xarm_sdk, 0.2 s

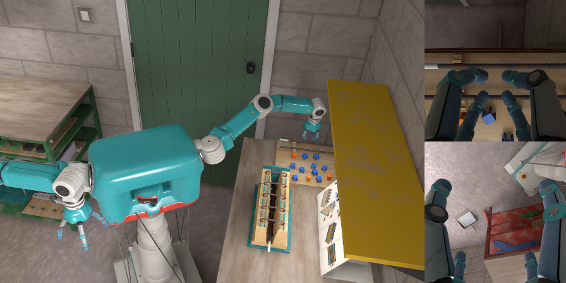R 322 -268 290, 0 0 -100, 0 100 0, 126, tips 0 -73 123, 72 0 123, 0 72 123, -72 0 123. L -67 864 91, -21 12 -97, -22 96 17, 28, tips 0 21 123, 21 0 123, 0 -21 123, -21 0 123. Base. Camera 1203 -176 1287, -73 29 -62, 36 93 1
right.set_servo_cartesian([321.8, -268.0, 289.6, 180.0, -0.1, -180.0])
right.set_gripper_position(850)
right.move_thumb(0.0, -72.6, 123.2)
right.move_index(72.4, 0.0, 123.3)
right.move_middle(0.0, 72.4, 123.3)
right.move_ring(-72.4, 0.0, 123.3)
left.set_servo_cartesian([-67.4, 863.9, 91.2, 170.3, -10.1, -165.6])
left.set_gripper_position(190)
left.move_thumb(0.0, 20.6, 122.7)
left.move_index(21.0, 0.0, 122.8)
left.move_middle(0.0, -21.0, 122.8)
left.move_ring(-20.7, 0.0, 123.0)
base.move(0.0, 0.0, 0.0)

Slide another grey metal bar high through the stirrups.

right.set_servo_cartesian([321.9, -268.2, 289.5, 180.0, -0.1, -180.0])
left.set_servo_cartesian([-69.1, 864.3, 86.9, 170.1, -10.3, -165.6])
left.move_thumb(0.0, 20.8, 122.8)
left.move_index(20.9, 0.0, 122.8)
left.move_middle(0.0, -21.5, 122.8)
left.move_ring(-21.0, 0.0, 123.3)
base.move(-0.3, 0.0, 0.0)
